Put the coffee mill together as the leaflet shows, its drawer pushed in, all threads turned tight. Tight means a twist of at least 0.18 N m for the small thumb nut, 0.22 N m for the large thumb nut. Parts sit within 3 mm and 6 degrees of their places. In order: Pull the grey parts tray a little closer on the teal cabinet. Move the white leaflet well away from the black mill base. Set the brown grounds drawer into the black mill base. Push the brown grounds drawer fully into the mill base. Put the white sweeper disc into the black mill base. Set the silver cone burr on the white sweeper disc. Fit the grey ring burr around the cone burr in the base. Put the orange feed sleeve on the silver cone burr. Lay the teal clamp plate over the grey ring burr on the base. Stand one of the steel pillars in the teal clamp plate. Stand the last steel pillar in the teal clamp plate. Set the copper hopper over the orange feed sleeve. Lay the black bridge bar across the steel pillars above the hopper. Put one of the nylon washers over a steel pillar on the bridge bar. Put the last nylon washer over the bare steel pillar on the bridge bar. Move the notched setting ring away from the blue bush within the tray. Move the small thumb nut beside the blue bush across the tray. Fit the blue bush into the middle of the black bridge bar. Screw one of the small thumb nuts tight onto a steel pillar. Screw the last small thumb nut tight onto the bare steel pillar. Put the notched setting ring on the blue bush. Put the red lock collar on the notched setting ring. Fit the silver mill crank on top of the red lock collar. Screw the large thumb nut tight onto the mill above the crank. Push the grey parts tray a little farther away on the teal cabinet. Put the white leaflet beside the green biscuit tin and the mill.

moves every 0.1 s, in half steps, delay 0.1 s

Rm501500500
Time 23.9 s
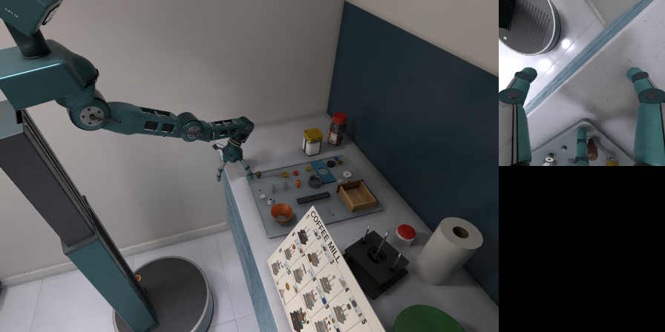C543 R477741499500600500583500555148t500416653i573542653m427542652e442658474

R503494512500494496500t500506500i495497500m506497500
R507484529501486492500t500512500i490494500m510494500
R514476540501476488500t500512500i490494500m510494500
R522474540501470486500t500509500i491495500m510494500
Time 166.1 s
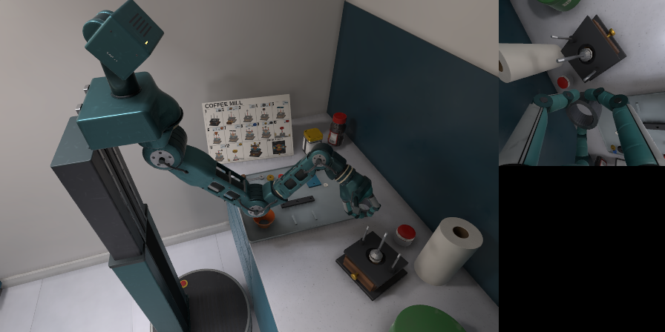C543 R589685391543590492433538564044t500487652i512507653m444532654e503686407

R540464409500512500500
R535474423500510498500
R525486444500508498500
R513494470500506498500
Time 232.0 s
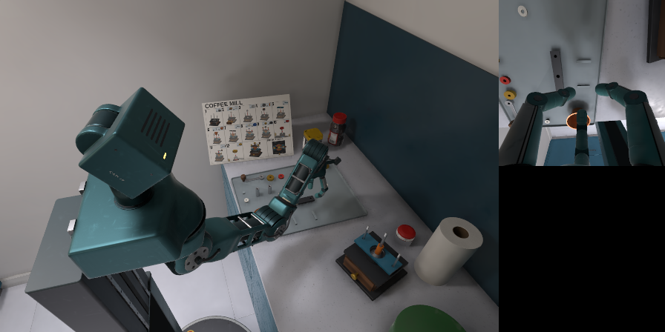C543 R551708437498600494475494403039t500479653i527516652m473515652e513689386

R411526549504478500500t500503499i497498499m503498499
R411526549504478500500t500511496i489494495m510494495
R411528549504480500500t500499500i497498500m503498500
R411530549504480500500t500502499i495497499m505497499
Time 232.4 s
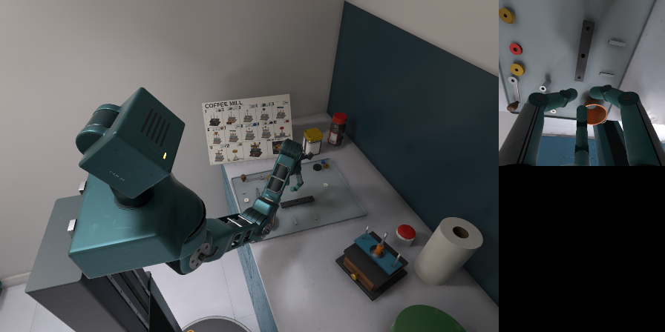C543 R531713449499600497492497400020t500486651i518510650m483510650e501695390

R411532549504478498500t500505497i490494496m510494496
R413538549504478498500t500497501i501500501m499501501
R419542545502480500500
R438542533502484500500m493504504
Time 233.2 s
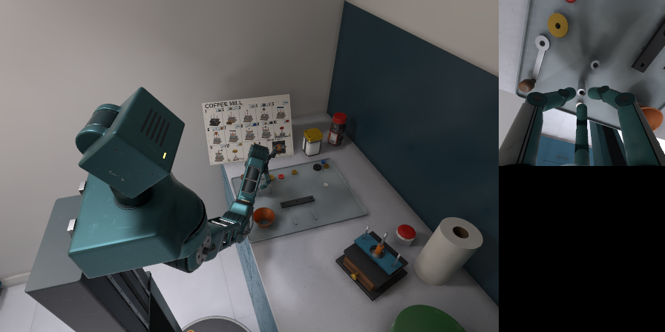C543 R504728464501600500515500401024t500480652i517510652m482510652e485701392

hold
R500498500
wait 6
R502504502500500502500
R504510502
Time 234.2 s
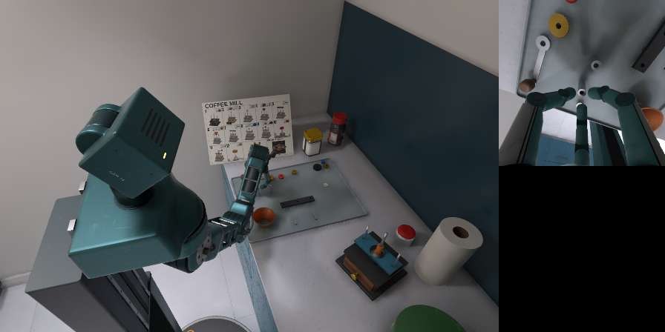C543 R504728464501600500515500401024t500480652i517510652m482510652e485701392

R502516500
R500522500
R500522500
R500520500
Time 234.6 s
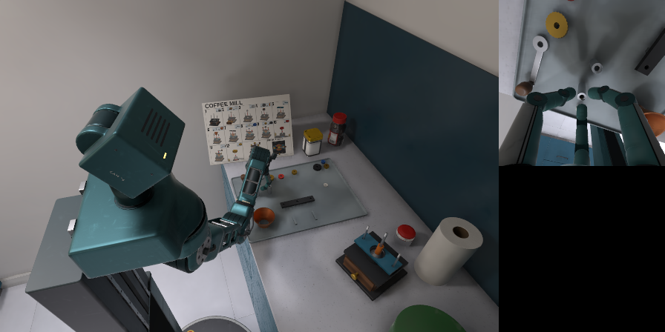C543 R504731464500600500515500401024t500480652i517510652m482510652e485702391

hold
hold
R500500498
hold
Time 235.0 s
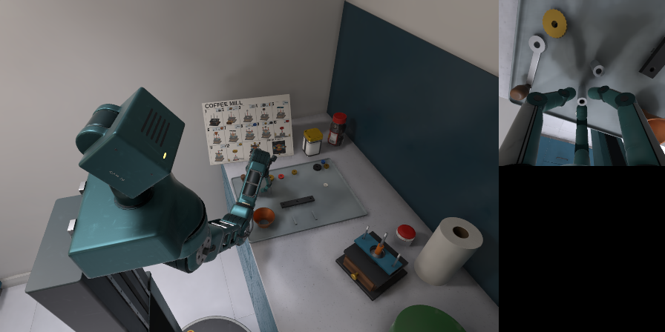C543 R504734464500600500515500401024t500480652i517510652m482510652e484703391

Rt500503500i499499500m502499500
Rt500505500i497498500m504498500
hold
Rt500505500i497498500m504498500
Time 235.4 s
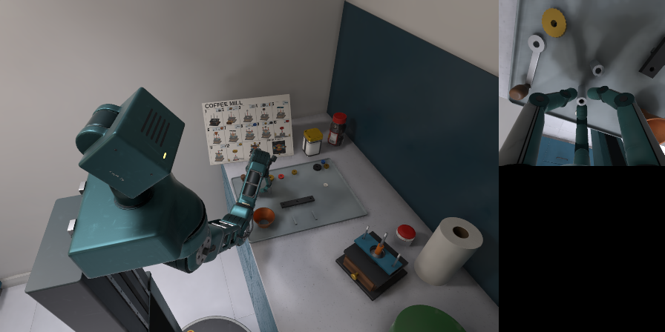C543 R504734464500600500515500401019t500483652i516509652m484509652e484703391

Rt500505500i497498500m504498500
Rt500505500i497498500m504497500
Rt500499500i496498501m500500499
Rt500502499i498499499m503498498
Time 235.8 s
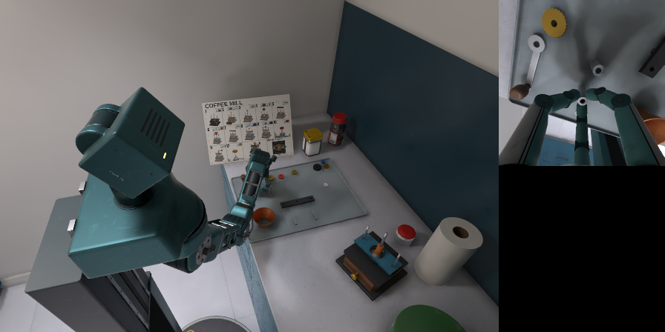C543 R504734464500600500515500401012t500487653i513508652m486508653e484703391

Rt500507496i494496496m509495495
Rt500511495i490494493m514492493
Rt500508496i492495495m511493494
hold
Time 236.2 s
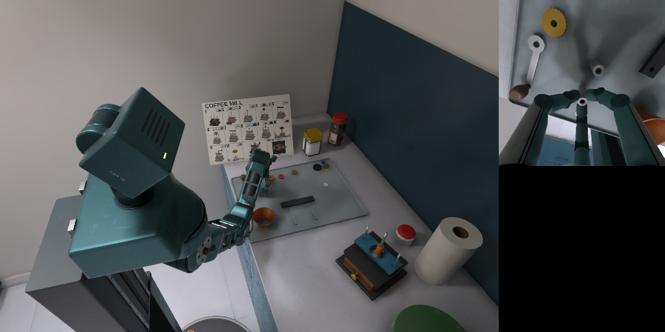C543 R504734464500600500515500401010t500488652i512507652m487507652e484703391

hold
hold
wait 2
R500496500
R500484500
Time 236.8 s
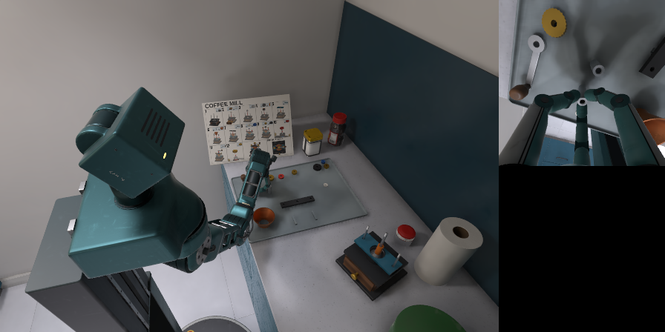C543 R504734464500600500515500401010t500488652i512507652m487507652e484703391

R500466500
R500444500
R504426498500502500500
R524424482502504500500
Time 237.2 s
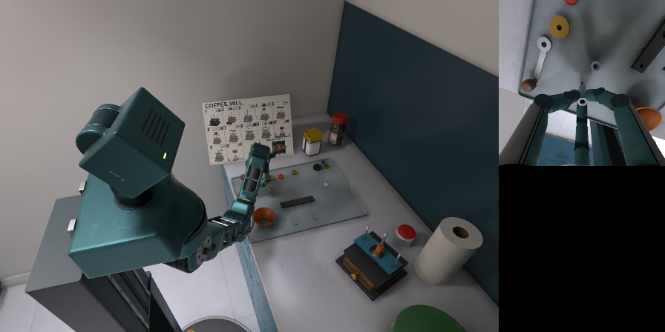C543 R504725464500600500515500401010t500488652i512507652m487507652e485701393

R549430461502508500500
R567442447502512502500
R575452441504512502500t500509496i490495495m512492494
R579460439504512500500t500508496i492495495m511493494
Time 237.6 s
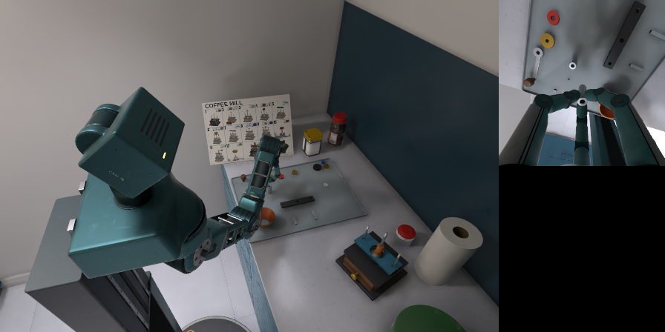C543 R515711455499600503508503400010t500488652i512507652m487507652e492697393

R579464439502514500500t500507497i492496496m510493495
R579464439502514500500m510493495
R579464439502512500500m510493495
R579466437502512500500m510493494
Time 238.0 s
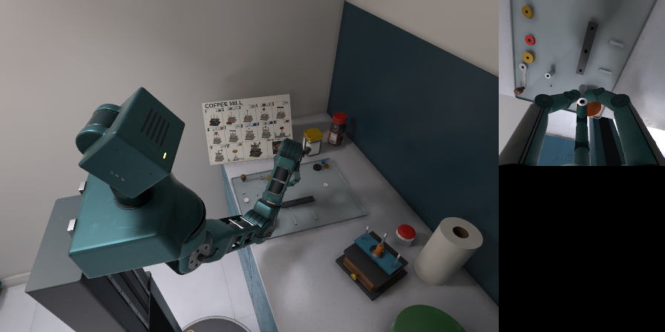C543 R533702442500600506498506400010t500488652i512507652m487507653e503696388

R579468437502512500500
R579466437504512500500i492496496m510493494
R579468437504514500500i492496496m510493494
R577468435502514500500i492496496m510493494
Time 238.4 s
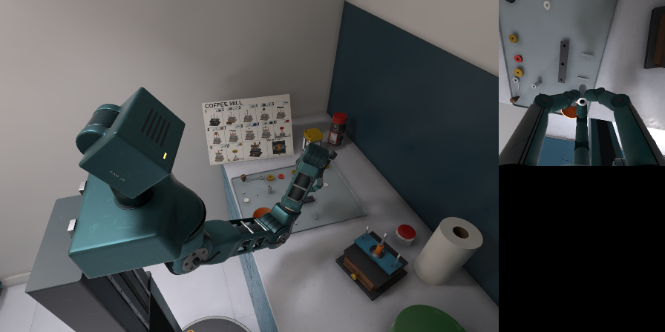C543 R550695428500600509489509401010t500488652i512507652m487507652e515692381

R575468435500512500500i492496496m510493494
R577466435502512500500i492496496m510493494
R577466433502512500500i492496496m510493494
R573466431500512500500i492496496m510493494
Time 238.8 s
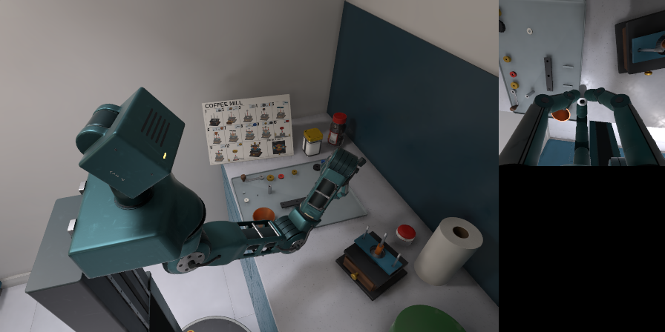C543 R567688414501599510479510403010t500488652i512507652m487507652e526685373

R571466429498512500500i492496496m510492494
R569466429498512500500i492496496m510492495
R567466427498512500500i492496496m510492495
R567468423496512500500i492496496m510492494
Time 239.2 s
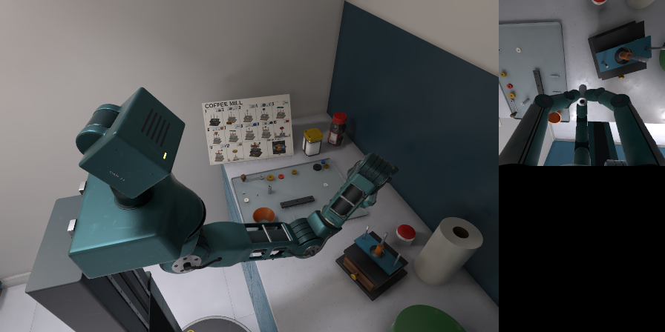C543 R583681398501600509470509405010t500488652i512507652m487507653e536676364

R565470421494512500500i492496496m510492494
R563476419494510500500i492496496m510492494
R563484419494510500500i492496496m510492494
R563502421494512500500i492496496m510492494
